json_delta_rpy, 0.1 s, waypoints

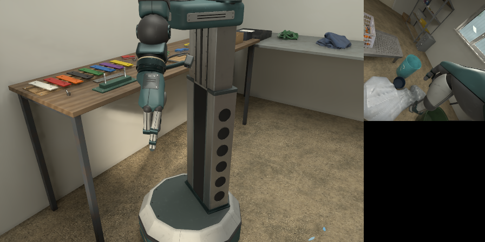R 353 538 1017, 5 0 -100, 45 89 3, 48, tips 15 3 125, 15 88 126, 6 44 74. Base. Camera 521 1060 1325, -37 -81 -45, -91 41 -1

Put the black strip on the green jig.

{"arm": {"position": {"x": 34.4, "y": -23.5, "z": 1.2}, "rotation": {"roll": -0.1, "pitch": 0.3, "yaw": 0.7}, "grip": 0.44, "thumb": {"thumb_x": 0.0, "thumb_y": 2.6, "thumb_z": -0.3}, "index": {"index_x": 0.0, "index_y": -0.8, "index_z": -0.1}}, "base": {"forward": 0.4, "left": 0.0, "turn_left": 0.0}}
